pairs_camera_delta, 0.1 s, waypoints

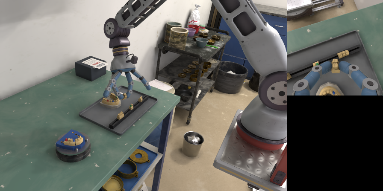R -64 -3 915, 14 99 5, -75 14 -64, 126, tips 18 -99 131, 18 103 128, -18 13 147, -18 -13 147. Camera 588, 9 -85 -52

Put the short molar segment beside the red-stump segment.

position x=-19 y=+15 z=-24 rotation rx=+18.0 ry=-25.7 rz=-14.8 index index_x=+0 index_y=+0 index_z=-1 middle middle_x=+0 middle_y=-12 middle_z=-5 ring ring_x=+0 ring_y=+13 ring_z=-5
